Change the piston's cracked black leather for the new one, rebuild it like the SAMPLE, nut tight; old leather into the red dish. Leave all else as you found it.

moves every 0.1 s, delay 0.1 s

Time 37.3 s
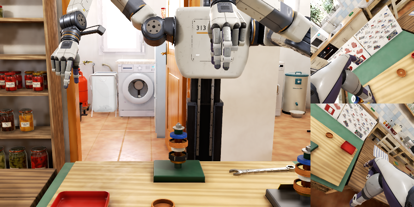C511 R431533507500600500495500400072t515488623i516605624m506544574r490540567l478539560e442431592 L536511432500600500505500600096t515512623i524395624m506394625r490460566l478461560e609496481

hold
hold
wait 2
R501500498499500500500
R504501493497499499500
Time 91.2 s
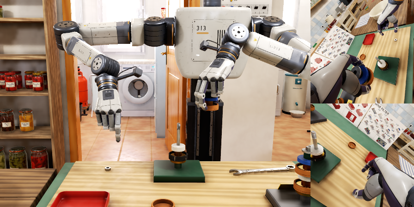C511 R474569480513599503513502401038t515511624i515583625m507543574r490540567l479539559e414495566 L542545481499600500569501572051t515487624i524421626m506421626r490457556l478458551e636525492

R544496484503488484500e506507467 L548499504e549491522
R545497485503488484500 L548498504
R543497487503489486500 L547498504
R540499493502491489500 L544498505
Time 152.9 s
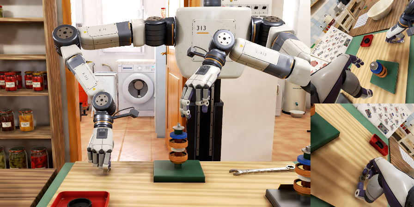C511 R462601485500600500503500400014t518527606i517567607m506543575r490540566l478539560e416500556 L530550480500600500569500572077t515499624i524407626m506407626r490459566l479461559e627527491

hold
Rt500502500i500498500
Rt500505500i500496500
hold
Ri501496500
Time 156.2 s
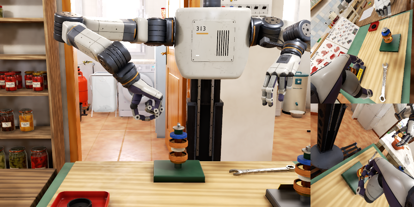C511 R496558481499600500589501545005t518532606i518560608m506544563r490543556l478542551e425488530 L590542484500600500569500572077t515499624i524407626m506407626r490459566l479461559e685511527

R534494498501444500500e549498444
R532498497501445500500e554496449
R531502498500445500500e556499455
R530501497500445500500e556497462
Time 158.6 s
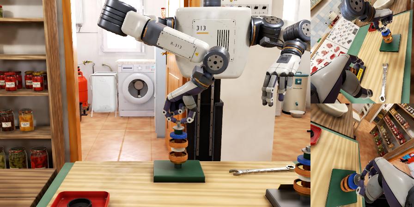C511 R518561479500600500411500546005t518532606i518560608m506544563r490543556l478542551e472482492 L590542484500600500569500572077t515499624i524407626m506407626r490459566l479461559e685510527

R500505500
R500504500
R500503500
R500500500
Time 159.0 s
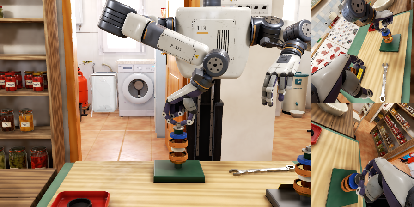C511 R518563480500600500411500546005t518532606i518560608m506544563r490543556l478542551e472483492 L590542484500600500569500572077t515499624i524407626m506407626r490459566l479461559e685510527

hold
hold
Rt500506497i502491495m500501500
hold
hold
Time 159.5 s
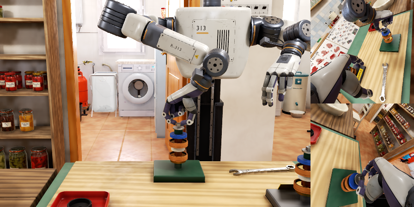C511 R518562480500600500411500546005t518532606i518560608m506545563r490543556l478542551e472483492 L590542484500600500569500572077t515499624i524407626m506407626r490459566l479461559e685510527

R501500500t500509496i502489494l500500501
R501500500500501501500t501516492i503483489m500499501r500500501
R501500500500511500500t502522487i505478484
R502500500500523500500
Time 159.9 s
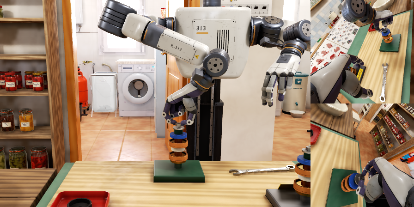C511 R518562480500600500412500547005t518533606i519560608m506545563r490543557l478542551e472483492 L590542484500600500569500572077t515499624i524407626m506407626r490459566l479461559e685510527

R502500499500539500500t502523487i504477484m500500499r500501499e492509502
R502500499500550500500m500501499l501500499
R502501499500557500500t502523486e478510508
R502501499500558500500i505477483
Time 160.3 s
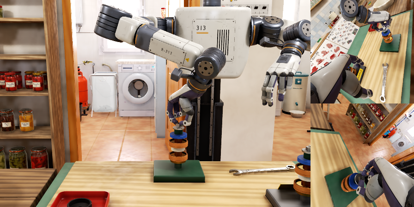C511 R518562479500600500450500587005t518533607i519560608m506545563r490543556l478542551e469486493 L590542484500600500569500572077t515499624i524407626m506407626r490459566l479461559e685510527

R502501499500558500500e469504515
R502501499500557500500
R502501499500558500500e461501523
R501501499500558500500
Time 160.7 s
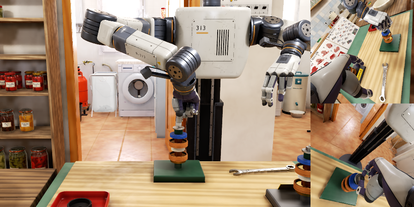C511 R518562479499600500527500596005t518533607i518560608m506545563r490543556l478542551e457489498 L590542484500600500569500572077t515499624i524407626m506407626r490459566l479461559e685510527

R501501499499558500500e461497529
R501501499499558500500
R501501498499558500500e465491533
R500501498500556499500
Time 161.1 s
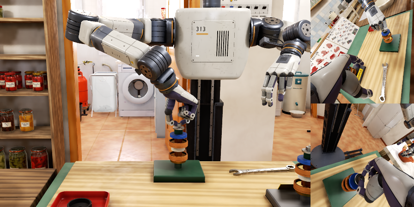C511 R518562478499600500588501548005t518532607i518560608m506545563r490543556l478542551e441488510 L590542484500600500569500572077t515499624i524407626m506407626r490459566l479461559e685511527

R500501499499549499500e479483525
R500501499499542500500
R500501499500538500500
R500501499500534500500
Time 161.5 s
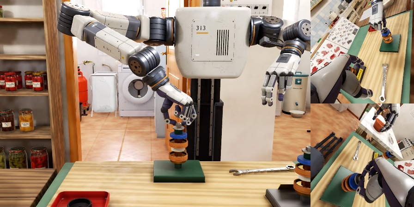C511 R518563478499600500599501485005t518532607i518560608m506545563r490543556l478542551e433482520 L590542484500600500569500572077t515499624i524407626m506407626r490459566l479461559e685510527

R500501500500530500500e500484504
R501501500500527500500
R501501500500526500500
R500501500500530500500
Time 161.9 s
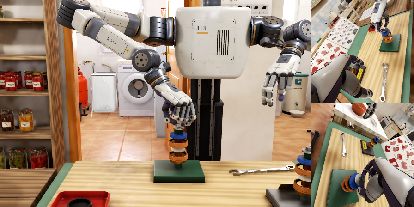C511 R518563478500600501585501447005t516532607i518560608m506545563r490543556l478542551e432476522 L590542484500600500569500572077t515499624i524407626m506407626r490459566l479461559e685510527

R500501500500535501500
R500501500499540501500
R500501500499546501500e510522484
R500501500499553500500
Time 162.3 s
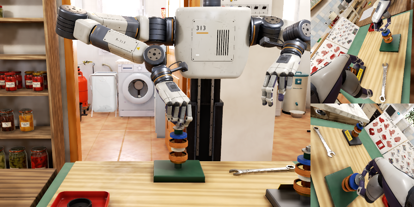C511 R517563478500600501550501413005t516533607i518560608m506545563r490543556l478542551e430484523 L590542484500600500569500572077t515499624i524407626m506407626r490459566l479461559e685510527

R500501500499557501500e533515461
R500501501499559501500
R500501501500558501500e547518459
R501501501500558501500e548517463
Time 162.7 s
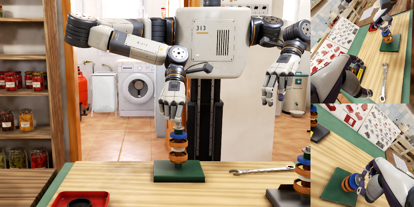C511 R517563479501600500476500403005t516533607i518560608m506545563r490543556l478542551e440491510 L590542484500600500569500572077t515499624i524407626m506407626r490459566l479461559e685510527

R501501502500559501500e551500465
R502501502500558502500e553480469 Le500500500
R502501501501551502500e544473477
R502501501501540502500e534475485
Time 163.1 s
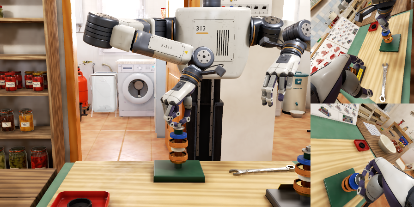C511 R517563479501600500414500448005t516533607i518560608m506545563r490543556l478542551e459491497 L590542484500600500569500572077t515499624i524407626m506407626r490459566l479461559e685511527

R501501501500525501500e521484492
hold
hold
hold
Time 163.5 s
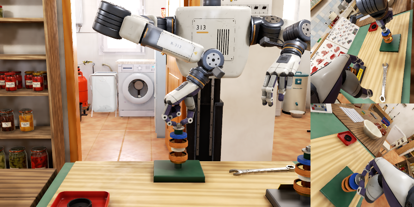C511 R517563479500600499403500476005t516533607i518560608m506545563r490543556l478542551e467484493 L590542484500600500569500572077t515499624i524407626m506407626r490459566l479461559e685510527

R500500500500500500500
hold
Rt505523486
hold
hold
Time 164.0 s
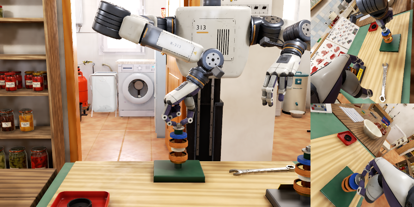C511 R517563479501600499403500477005t516533607i518560608m506545563r490543556l478542551e467484493 L590542484500600500569500572077t515499624i524407626m506407626r490459566l479461559e685510528

Rt502513494i503487493
Rt499500500i500499500
Rt499498500i499502500
Rt499495500i498505500
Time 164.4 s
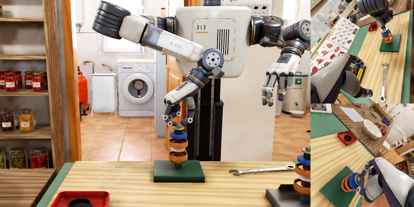C511 R517563480500600499403500476005t517533607i520560609m506545563r490543556l478542551e467484493 L590542484500600500569500572077t515499624i524407626m506407626r490459566l479461559e685510528

Rt500495501i499505499
Rt499496500
Rt500500499i499502500m500499505r500498503l500499504
Rm500498507r500499503l500499503
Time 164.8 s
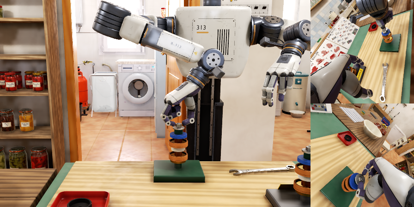C511 R517563479500600499403500476013t516527608i518565608m506545563r490543556l478542551e467484493 L590542484500600500569500572077t515499624i524407626m506407626r490459566l479461559e685510528

R501500500501494500500t501501499m500498507r500498507l501498506
R501500500501483501500m500500506r500499504l500499503
R500500500501468501500t501500500i500500499m500500505l500500503
R499500500500453500500r500500502l500500502e479483511
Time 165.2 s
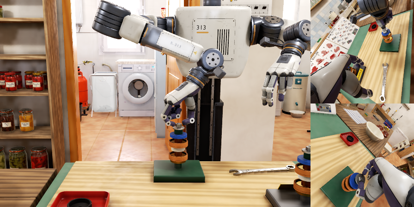C511 R518563479500600500406500467011t517528606i517566608m506543570r490541562l479540556e467484494 L590542484500600500569500572077t515499624i524407626m506407626r490459566l479461559e685510528

R499500499500444500500
R499500499500441500500r500500502l500500502e462480523
R499500499500441500500r500500502
R500499499500440499500l500500501e443506541
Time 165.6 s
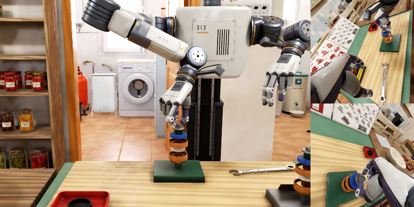C511 R517563479499600500449500414011t517528606i517566607m506543574r490541564l478540558e457477499 L590542484499600500569500572077t515499624i524407626m506407626r490459566l479461559e685510528

R500499499500440499500
R499500499500440500500r500499501
R499500498500442500500
R501500498501446499500e495469516
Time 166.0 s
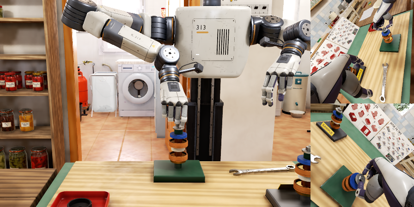C511 R517563479499600500528501404011t517528606i517566607m506543574r490541566l478540559e437477515 L590542484500600500569500572077t515499624i524407626m506407626r490459566l479461559e685510528

R502500498501452499500
R501499497500465499500e518464495
R500498497499477499500e510484497
R500499499500483499500e502498499
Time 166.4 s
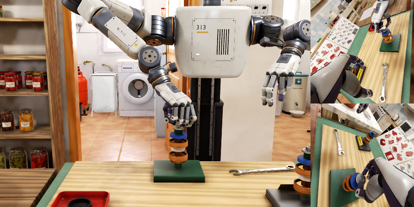C511 R518563478498600500581502441011t517528606i517566607m506543574r490540566l478540559e439463518 L590542484500600500569500572077t515499624i524407626m506407626r490459566l479461559e685510528

R499500499500484500500e498505499
R501500499500484500500
R502500499500484500500
R501500500500483499500e484534506
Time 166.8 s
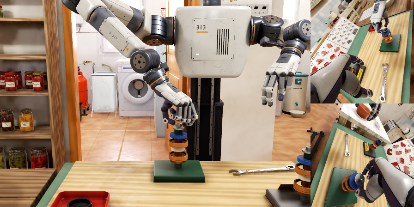C511 R518563478499600500592501460011t517528606i517566607m506543574r490540566l478540559e439465518 L590542484500600500569500572077t515499624i524407626m506407626r490459566l479461559e685510528

R500501500500476500500e484544505
R500501501500466500500
R500500500500457500500
R502500500500449500500
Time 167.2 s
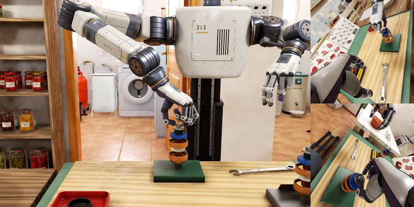C511 R518563478499600500600501491012t518528606i517566607m506543574r490540566l478540559e433480519 L590542484500600500569500572077t515499624i524407626m506407626r490459566l479461559e685510528

R503500500500443500500e530515468
R503500501501440500500
R501500501501440500500e540506466
R500500502500440500500e543501468
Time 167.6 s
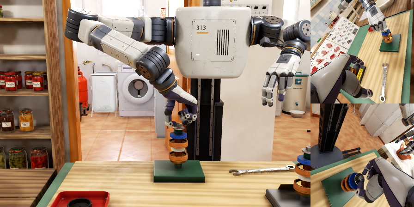C511 R519563478500600500580500561012t518528606i517566607m506543574r490540566l478540559e443488508 L590542484500600500569500572077t515499624i524407626m506407626r490459566l479461559e685510527

R500500502500440501500
R500501502500440501500e543497475
R500500501500440501500
R499501501499439501500e536490484
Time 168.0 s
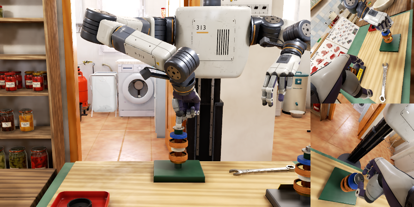C511 R519563479501600500510500599012t518528606i517566607m506543574r490540566l478540559e458488497 L590542484500600500569500572077t515499624i524407626m506407626r490459566l479461559e685510528

R498501501499442501500
R498499501499451501500
R498499500500463501500
R499500500499479501500
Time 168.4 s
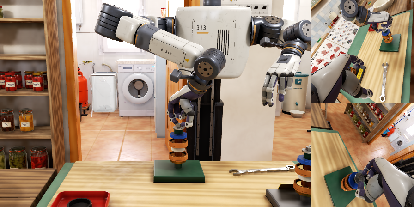C511 R519563479500600500438500579012t518528606i517566607m506543574r490540566l478540559e469486492 L590542484500600500569500572077t515499624i524407626m506407626r490459566l479461559e685510527

hold
hold
hold
hold
hold
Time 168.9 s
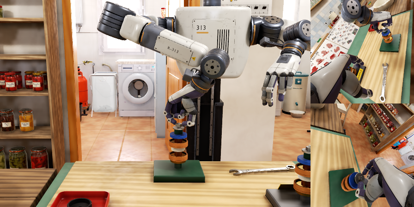C511 R518563479500600500425500566012t518528606i517566607m506543574r490540566l478540559e471485492 L590542484500600500569500572077t515499624i524407626m506407626r490459566l479461559e685510527

R499501500
hold
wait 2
Rt500505500i501495500
R500500499
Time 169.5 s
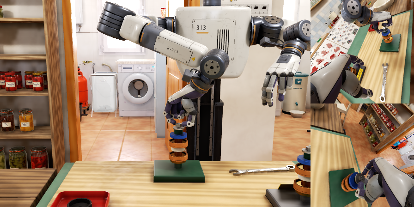C511 R518563479500600500425500566011t518528606i517566607m506543574r490540566l478540559e471485492 L590542484500600500569500572077t515499624i524407626m506407626r490459566l479461559e685510527

hold
R500500499500502500500t500502500i499500500
R500500499500511500500t500497500i500499500e497500501
R500500499500524500500t501506497i502491496m500500499r500500498l501500499
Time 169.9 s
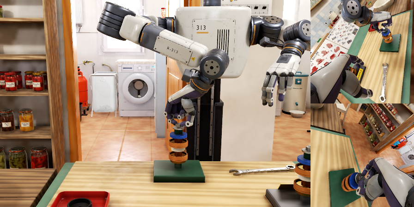C511 R518563479500600500426500568005t517533607i518562608m506543574r490540566l478540559e471485492 L590542484500600500569500572077t515499624i524407626m506407626r490459566l479461559e685510527

R500500499500540500500t502515491i504483490m500500497r500500497l501500497e486504505
R501500499500552499500t503521488i505479486
R501500498500558499500i505479486m500500497r500500497e473506511
R501500498500560499500t502521487i505477485m500500497r500500497l500500498
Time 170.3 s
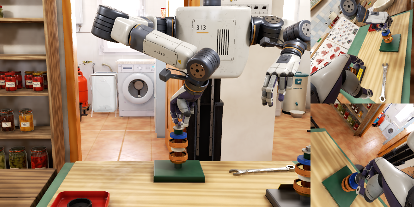C511 R518563479500600500474500597004t519533606i518561608m507543571r490540563l479540557e466487494 L590542484500600500569500572077t515499624i524407626m506407626r490459566l479461559e685510528

R500500498500560500500m500500497l500500498e461503521
R500500498500559500500m500500497r500500497l500501498
R499501498500559500500m500500497r500500497l501501498e458498529
R499501498500560499500
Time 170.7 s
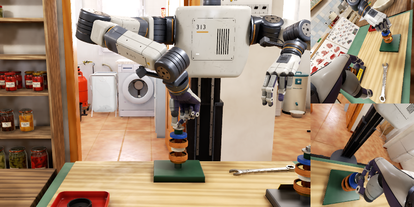C511 R518563478499600500552501585004t520534606i518561608m507543568r491540560l479540554e452489501 L590542484500600500569500572077t515499624i524407626m506407626r490459566l479461559e685510528

R499501499500560500500t500521486m500500497r500501498l500501498e461494534
R499501499500559500500e467489533
R499501499500553500500
R499501499500547499500m500501498r499501499l500501499e483480522
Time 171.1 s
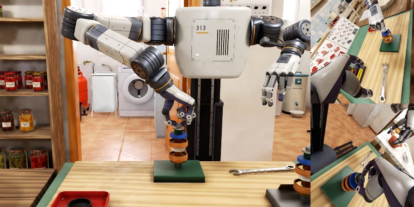C511 R518563478499600500598501521004t520533606i518561608m507543564r491541558l479541552e437486514 L590542484500600500569500572077t515499624i524407626m506407626r490459566l479461559e685510528

R499501499500541500500
R499501499500534500500
R500501499500528500500m500501500r500501499l500500499e500479504
R500501500500525500500e498490504
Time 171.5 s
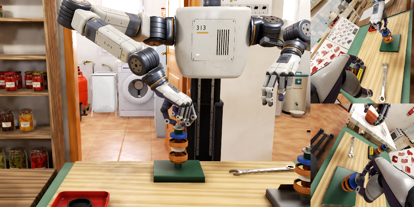C511 R517563478499600500595501469004t520533606i518561608m507544563r490541557l478542551e433477521 L590542484500600500569500572077t515499624i524407626m506407626r490459566l479461559e685510527

R500501500500525500500
R500501500500527500500
R500501500500532500500
R499501500500536500500e495528502
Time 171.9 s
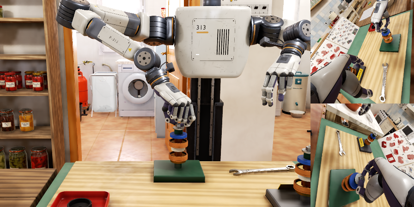C511 R517563478499600500578501438005t519533606i518560608m507545563r490542556l478542551e432476522 L590542484500600500569500572077t515499624i524407626m506407626r490459566l479461559e685510528

R499501500500541500500
R499501500500548500500e512522483
R500501500500556500500
R500501500499560500500e536518459
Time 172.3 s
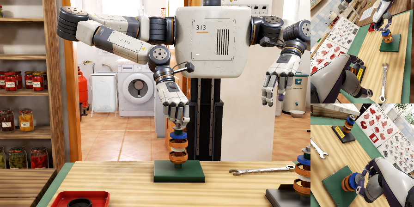C511 R517563478500600501531501405005t519533606i518560608m507545563r490542556l478542551e431486521 L590542484500600500569500572077t515499624i524407626m506407626r490459566l479461559e685510528

R500501500500561501500
R501501500500560501500e549519458
R501501500501560501500e551515463
R501501500501561501500e553497466
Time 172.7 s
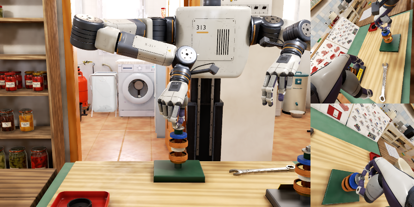C511 R517563479501600500452500412005t518533606i518560609m507545563r490542556l478542551e446493506 L590542484500600500569500572077t515499624i524407626m506407626r490459566l479461559e685510527

R501501500501558501500e549482472 Le499500500
R501501500501547502500e541476480
R501501500501534501500e529480488
R501500499501519501500
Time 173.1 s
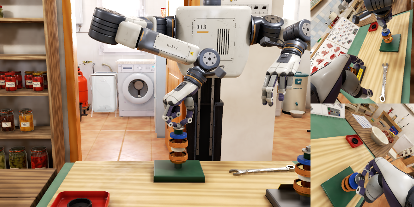C511 R517563479500600500407500464005t518533606i518561609m507545563r490542556l478542551e463488495 L590542484500600500569500572077t515499624i524407626m506407626r490459566l479461559e685510528

hold
hold
hold
R500500499500500500500
hold
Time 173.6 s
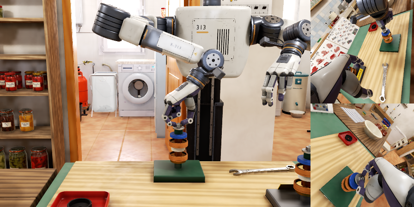C511 R517563479500600500403500475005t518533606i518560609m507545563r490542556l478542551e467486493 L590542484500600500569500572077t515499624i524407626m506407626r490459566l479461559e685510528

hold
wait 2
Rt500512494i502487493
Rt500501500i500499500
Rt500498500i500502500
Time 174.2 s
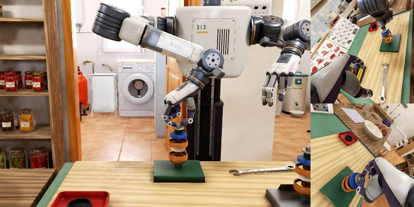C511 R517563479500600499403500474005t518533606i518560609m507545563r490542556l478542551e467486493 L590542484500600500569500572077t515499624i524407626m506407626r490459566l479461559e685510528

Rt500495501i500504500
Rt500495500i500505500
hold
R500500501t500499499i500502499m500499504r500500503l500498503
